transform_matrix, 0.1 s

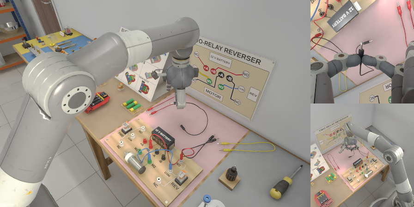R 694 -23 1031, 0 0 -100, 68 73 0, 1, tips 0 -15 158, 30 103 173, 0 9 160, -30 94 177. Base. Camera 212 -388 1553, 52 54 -66, 70 -72 -3
matrix: -0.731 0.683 -0.002 0.694 0.683 0.731 0.002 -0.023 0.002 0.000 -1.000 1.031; gripper: 0.001; thumb: 0.000 -0.015 0.158; index: 0.030 0.103 0.173; middle: 0.000 0.009 0.160; ring: -0.030 0.094 0.177
base: 0.000 0.000 0.000

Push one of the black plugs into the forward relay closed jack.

matrix: -0.873 0.467 0.143 0.688 0.461 0.885 -0.070 -0.032 -0.159 0.005 -0.987 0.996; gripper: 0.000; thumb: 0.000 -0.011 0.156; index: 0.030 0.108 0.170; middle: 0.000 0.000 0.154
